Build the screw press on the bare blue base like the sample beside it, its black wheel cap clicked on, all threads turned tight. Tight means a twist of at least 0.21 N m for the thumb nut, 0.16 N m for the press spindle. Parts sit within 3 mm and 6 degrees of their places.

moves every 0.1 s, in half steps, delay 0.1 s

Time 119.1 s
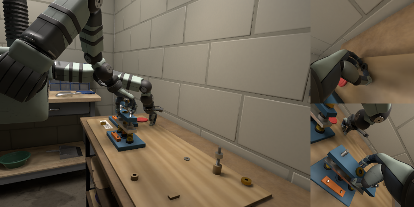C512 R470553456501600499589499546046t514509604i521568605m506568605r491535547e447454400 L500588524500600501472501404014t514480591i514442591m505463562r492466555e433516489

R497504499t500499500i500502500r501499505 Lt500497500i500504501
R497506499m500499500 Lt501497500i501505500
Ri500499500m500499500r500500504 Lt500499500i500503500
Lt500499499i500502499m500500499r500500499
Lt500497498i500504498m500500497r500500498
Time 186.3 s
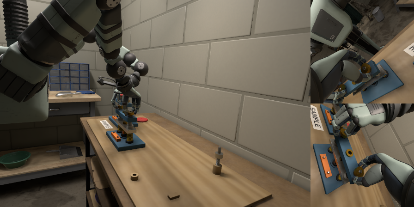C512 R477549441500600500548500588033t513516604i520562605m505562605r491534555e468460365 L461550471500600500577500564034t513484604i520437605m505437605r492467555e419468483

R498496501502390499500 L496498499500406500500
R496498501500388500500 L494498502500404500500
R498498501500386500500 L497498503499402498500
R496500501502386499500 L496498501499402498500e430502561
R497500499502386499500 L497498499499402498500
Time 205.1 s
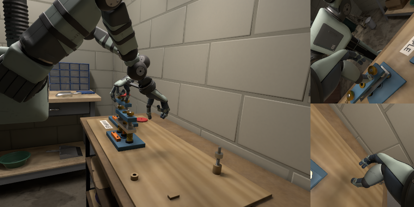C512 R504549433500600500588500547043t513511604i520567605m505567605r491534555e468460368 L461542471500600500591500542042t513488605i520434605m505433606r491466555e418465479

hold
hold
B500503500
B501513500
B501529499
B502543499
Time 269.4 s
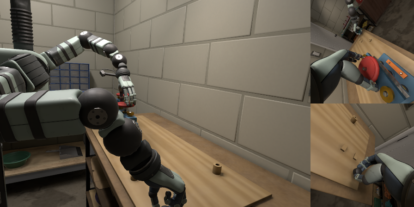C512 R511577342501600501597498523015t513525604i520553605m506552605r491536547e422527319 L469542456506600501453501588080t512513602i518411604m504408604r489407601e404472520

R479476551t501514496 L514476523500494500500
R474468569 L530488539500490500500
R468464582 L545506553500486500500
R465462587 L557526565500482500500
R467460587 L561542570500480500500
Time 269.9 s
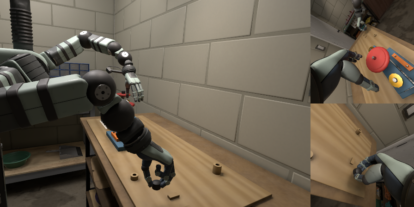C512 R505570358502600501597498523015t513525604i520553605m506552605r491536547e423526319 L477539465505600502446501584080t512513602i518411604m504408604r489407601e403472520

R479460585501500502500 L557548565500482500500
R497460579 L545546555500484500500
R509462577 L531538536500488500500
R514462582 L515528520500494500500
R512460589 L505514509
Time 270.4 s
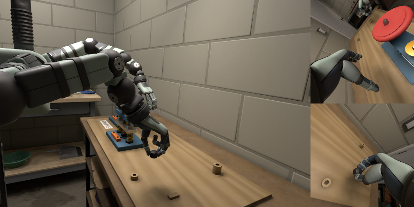C512 R503560380501600501597499523015t513525604i520553605m506552605r491536547e437518323 L490551478504600502434501575080t512513602i517411604m504408604r489407601e409480521

R508460594 L499504503
R500462603 L496498501
R492462610e570420578
R482460613e557402589
R474458614e539386599
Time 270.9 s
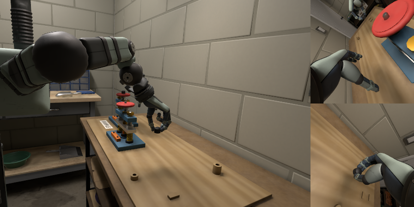C512 R505550406500600501597500523015t513525604i520553605m506552605r491536547e457500338 L490552479504600502434501575080t512513602i517411604m504408604r489407601e410482521

R463460611e520382607
R452460610e498378616
R442460605e482388618
R436460599e477414611
R430462588
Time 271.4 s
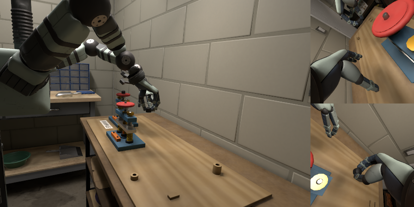C512 R494540435500600501597500523015t513525604i520553605m506552605r491536547e460469367 L490552479504600502434501575080t512513602i517411604m504408604r489407601e410482521

R425464579e462442590
R426466569e452446579
R428468557e456460565
R437480540
R448494521
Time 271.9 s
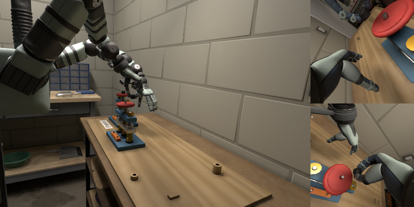C512 R476532453501600501597499523015t513525604i520553605m506552605r491536547e450454389 L490552479504600502434501575080t512513602i517411604m504408604r489407601e410482521

R465506507
R482512502
R492510501
hold
hold
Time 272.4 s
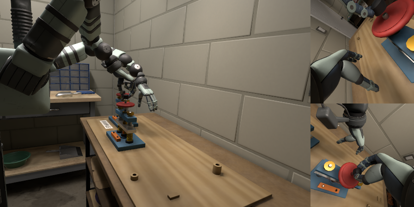C512 R470533455500600501597500523015t513525604i520553605m506552605r491536547e447452394 L490552479504600502434501575080t512513602i517411604m504408604r489407601e410482521

hold
hold
hold
R499500496 L499498498
hold
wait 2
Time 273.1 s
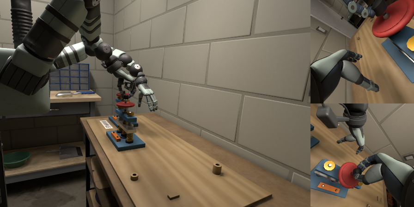C512 R470534455500600501597500523015t513525604i520553605m506552605r491536547e447452394 L490552479504600502434501575080t512513602i517411604m504408604r489407601e410482520

R496502499
R496506499
R496512499498500501500
R496514499499500503500
R497512499
R497508499
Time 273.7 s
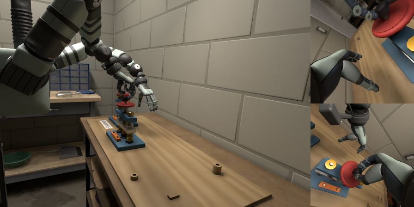C512 R469536455499600500597501523015t513525604i520553605m506552605r491536547e448453395 L490552479504600502434501575080t512513602i517411604m504408604r489407601e410482520

hold
R497500499
hold
hold
R497500499
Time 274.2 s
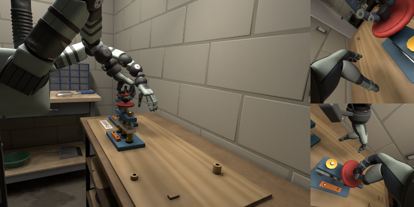C512 R469537455499600500597501523015t513525604i520553605m506552605r491536547e449453395 L490552479504600502434501575080t512513602i517411604m504408604r489407601e410482520

R497504499
R497506499
hold
R497502499
hold
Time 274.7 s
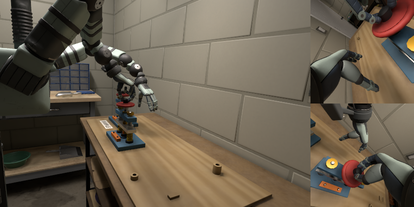C512 R469538455499600500597501523015t513525604i520553605m506552605r491536547e449454396 L490552479504600502434501575080t512513602i517411604m504408604r489407601e410482520

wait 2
R497498499t501507498i500496499m499497499
Rt500499500i500499500m500499500
R497496499i500501500m500501500
hold
R497496499t499500500i500501500m500501500
Rt500499500i500501500m500501500
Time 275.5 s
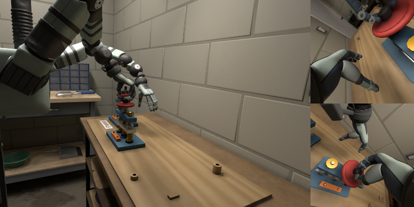C512 R469538455499600500597501523018t513523604i520555605m505553605r491536547e449454396 L490552479504600502434501575080t512513602i517411604m504408604r489407601e410482520

R498496501t500495500i500505500m500505500
R498492501t500495500i500505500m500507500r500499504
R498480501499500498500t500497500
R496470501501500496500r500499504
R496476499r500499504
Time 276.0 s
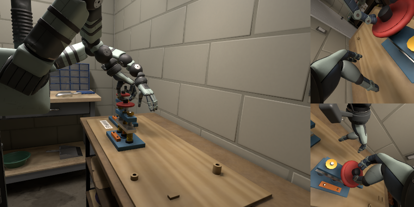C512 R470536455499600500597501523028t513519604i520560605m506560605r491535550e448453395 L490552479504600502434501575080t512513602i517411604m504408604r489407601e410482520

Rr500499504
Rr500499503
Rt500502500i500498500m500498500r500499502
Rt500505500i500495500m500495500
Rm500495500
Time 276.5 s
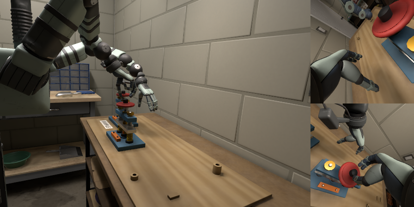C512 R469533455501600500597499523029t513519604i520560605m506560605r491534555e446452394 L490552479504600502434501575080t512513602i517411604m504408604r489407601e410482520

Rt500504500i500495500m500495500
Rt500504500i500495500m500495500
Ri500495500m500495500
Rt500503500i500495500m500494500
Rt500504500i500495500m500494500
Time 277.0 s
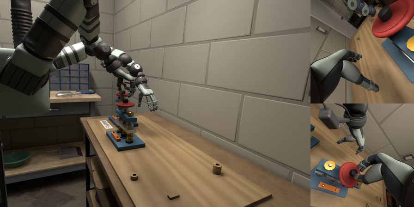C512 R469533455501600500597499523014t513525604i520552605m506552605r491533555e446452394 L490552479504600502434501575080t512513602i517411604m504408604r489407601e410482520

Rt500504500i500495500m500494500
Rt499504500i500494500m500494500
Rt499504500i500494500m500495500
Rt500504500
Rt500505500
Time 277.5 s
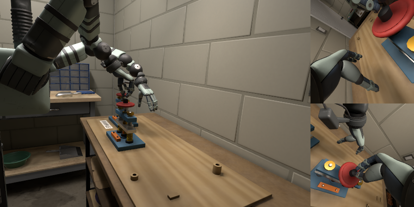C512 R469533455501600500597499523001t512531604i521544606m506543606r491533555e446452394 L490552479504600502434501575080t512513602i517411604m504408604r489407601e410482520

R498506501t500505500
R498512501t500504499i499497499m499497499
R497516499t501513494i497493497m499493496r500501498
R497516499t501506498i499497499m500496498r500500497
R495520497t501507498i499495498m500495499
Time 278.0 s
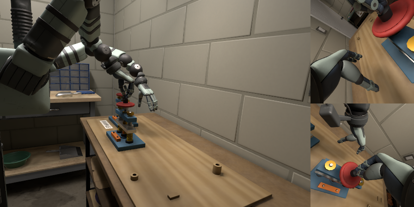C512 R469535455501600501597499523000t512535604i520541605m505541605r491534555e447452395 L490552479504600502434501575080t512513602i517411604m504408604r489407601e410482520

R497526497r500500498
R497532499
R497538497r500501500
R497540497
hold
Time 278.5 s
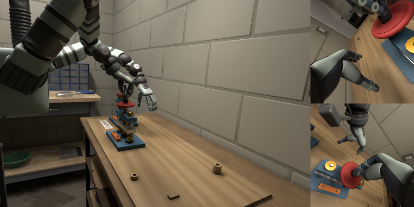C512 R469535455503600502597497523000t512534605i520540605m505539605r491534552e448453396 L489552479504600502434501575080t512513602i517411604m504408604r489407601e410482520

hold
R497514497e507508502
R497490497t501507498e499500492
R497486497t500501498i500502500m500503500r500499501
Rt500492500i501511502m500513501r500499502
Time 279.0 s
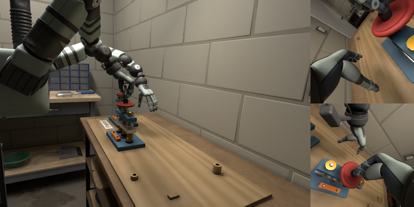C512 R470535455500600500597499523000t513534605i520540605m505539605r491535552e448453395 L490553479504600502434501575080t512513602i517411604m504408604r489407601e410482520

Rt500485500i500519501m501517501r500499503
Rt500485501i499515500m500517500r500500502
Ri499511499
Rt500496500
hold
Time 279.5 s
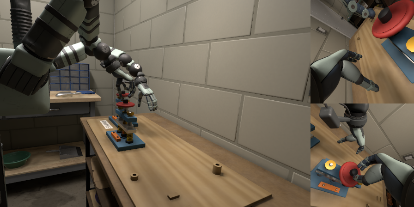C512 R469533455501600500597499523026t513520605i520557605m506559605r491534555e447452394 L490552479504600502434501575080t512513602i517411604m504408604r489407601e410482520

hold
hold
hold
R498508501
R500518500
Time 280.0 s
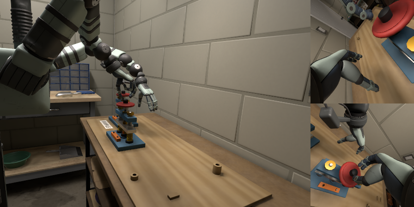C512 R469533455501600500597499523029t513518605i520560605m506560605r491534555e447452394 L490552479504600502434501575080t512513602i517411604m504408604r489407601e410482520

R497522499
R497520499
R497512499
hold
hold
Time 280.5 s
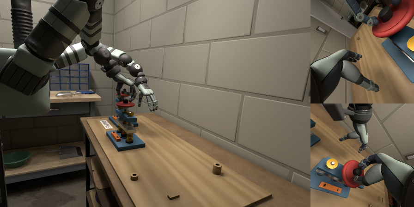C512 R469538455501600500597499523029t513518605i520560605m506560605r491534555e449454396 L490552479504600502434501575080t512513602i517411604m504408604r489407601e410482520

Rt500503500i500499500m500498500
Rt500506500i500496500m500495500
Rt500506500m500495500
Rt500505500i500496500m500495500
Rt500505500i500495500m500495500
Rt500499500m500495500
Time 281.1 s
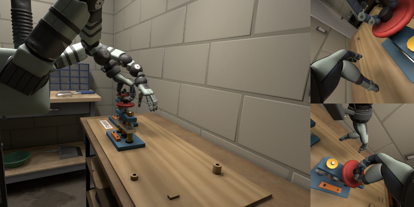C512 R469538455501600500597499523019t513524605i520556605m506555605r491534555e449454397 L490552479504600502434501575080t512513602i517411604m504408604r489407601e410482520

Rt500502499i499500500m500499499
Rt500507498i499499499m500498499
Rt501512497i499497499m500497498r500500498
Rt501514496i500495499m499495498
Rr500500497
R498498501t501512497
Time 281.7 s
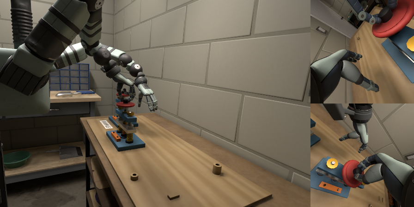C512 R469538455501600500597499523016t513526604i520555605m505553605r491534554e449454397 L490552479504600502434501575080t512513602i517411604m504408604r489407601e410482520

R498496501t501511497r500500498
R500494500i499495498r500500498
R500494500
Rr500500498
hold
Rr500501498
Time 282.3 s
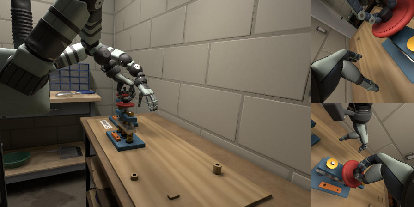C512 R469538455501600500597499523015t513525605i520554605m505553605r491534550e449454396 L490552479504600502434501575080t512513602i517411604m504408604r489407601e410482520

hold
Rt501509497i499496499m500497498 L496498501
R498494501t500503500i500499500m500499500r500499500 L494492506500498500500
Rt500499500i500501500m500501500r500499501 L489486512500494500500
R497492499 L485474524500492500500e481492519
Ri500501500m500501500 L478464535500490500500
R496496499t500500499i500502500m500502500 L471454545500486500500
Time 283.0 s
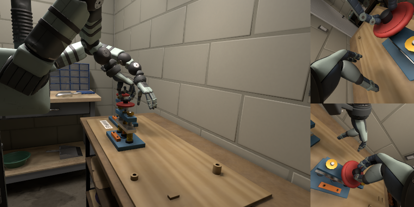C512 R469537455501600501597499523018t512523605i520555605m505553605r491534549e448453396 L489549482504600503432501573080t512513602i517411604m504408604r489407601e408480523

R497496499t500497500i500504500m500504500 L468448550498484501500
R499494492t500493500i500507500m500507500r500500502 L470450550499486503500
R503490482t500491500i500510500m500509500r500500504 L476456542501488502500
R511486463t500489500i500511500m500511500r500500504 L482468527500492500500
R517482442t500489500i500512500m500511500r500500504 L488480514500494500500
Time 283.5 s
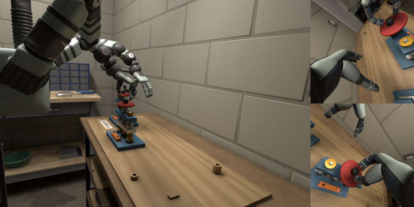C512 R470535453501600500597499523034t512516605i520564605m505562605r491534552e448453391 L481536495503600502423501563080t512513602i517411604m504408604r489407601e395473530

R523482423t500489500i500512500m501511500 L494490506
R525482410t500492500i500507500m501508500
R528484405i500502500e507534386
R529486402m500502500
R529486402
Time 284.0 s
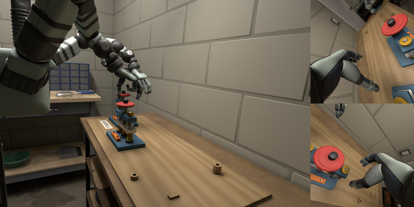C512 R476531434501600501597499523059t512504605i520577605m506575605r491534555e448457369 L480535496503600502422501562080t512513602i517411604m504408604r489407601e394472530

R528484407
R523486417498500501500
R521488428
R515490449
R508494468
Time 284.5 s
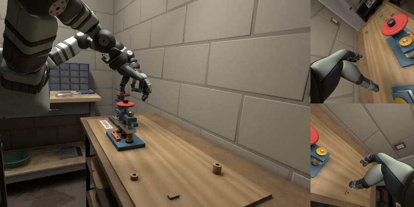C512 R483528409500600501597500524060t512503605i520576605m505576605r491534555e445474341 L480535496503600502422501562080t512513602i517411604m504408604r489407601e394472530

R502496487
hold
hold
hold
hold
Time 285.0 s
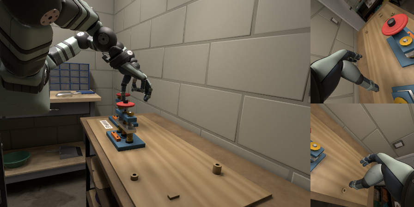C512 R484528406500600500597500523060t512503605i520576605m505576605r491534555e444475339 L480535496503600502422501562080t512513602i517411604m504408604r489407601e394472530

hold
hold
R496498501
hold
hold
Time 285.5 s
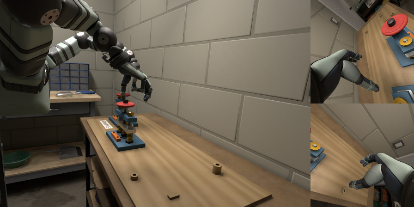C512 R484528406500600500597500523060t512503605i520576605m505576605r491534555e444475340 L481535496503600502422501562080t512513602i517411604m504408604r489407601e394472530

R496498501
hold
hold
hold
hold
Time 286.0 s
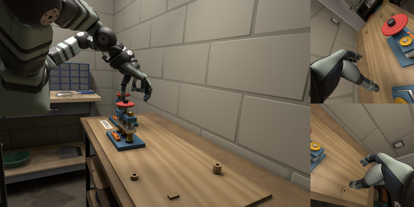C512 R484528406500600500597500523060t512503605i520576605m505576605r491534555e444475340 L481535496503600502422501562080t512513602i517411604m504408604r489407601e394472530

done
